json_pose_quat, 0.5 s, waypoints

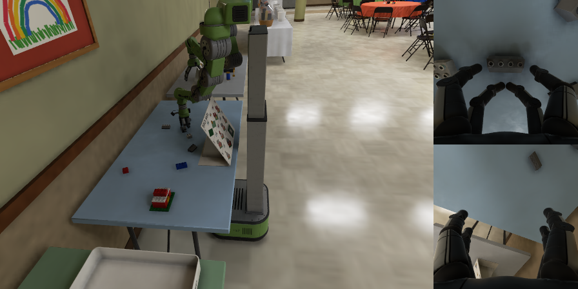R 360 -487 1042, 0 0 -100, 90 43 0, 126, tips 18 -74 147, 18 74 147, -18 74 147, -18 -74 147. L 390 -160 786, 0 0 -100, 50 -87 0, 82, tips 18 49 147, 18 -49 147, -18 -8 147, -18 8 146. Base. Camera -103 1434 1680, 14 -83 -54, -99 -13 -6
{"right": {"position": [0.360, -0.487, 1.042], "rotation": [0.000, -0.532, -0.847, -0.001], "gripper": 0.126, "thumb": [0.018, -0.074, 0.147], "index": [0.018, 0.074, 0.147], "middle": [-0.018, 0.074, 0.147], "ring": [-0.018, -0.074, 0.147]}, "left": {"position": [0.390, -0.160, 0.786], "rotation": [0.001, -0.967, -0.256, 0.002], "gripper": 0.082, "thumb": [0.018, 0.049, 0.147], "index": [0.018, -0.049, 0.147], "middle": [-0.018, -0.008, 0.147], "ring": [-0.018, 0.008, 0.146]}, "base": [0.000, 0.000, 0.000]}

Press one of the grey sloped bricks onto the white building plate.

{"right": {"position": [0.360, -0.487, 1.043], "rotation": [0.003, -0.528, -0.849, 0.000]}, "left": {"position": [0.391, -0.159, 0.778], "rotation": [0.000, -0.967, -0.256, 0.001], "gripper": 0.071, "thumb": [0.018, 0.043, 0.147], "index": [0.018, -0.044, 0.147], "middle": [-0.018, -0.004, 0.147], "ring": [-0.018, 0.004, 0.146]}}
